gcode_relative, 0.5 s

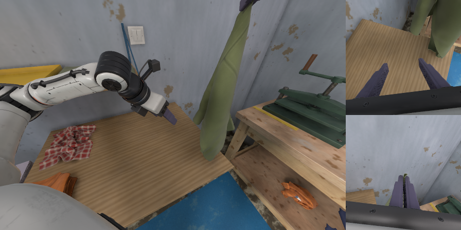R 630 48 1434, 89 32 -32, 37 -92 12, 3. L 459 225 1097, 57 -10 -82, -18 -98 0, 80. Base. Head 26 37. Camera 148 38 1382, 72 35 -61, 44 -90 0

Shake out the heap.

T1 G91 G1 X-0.1 Y-0.2 Z0.3 A-0.7 B-0.4 C0.1 S3.3
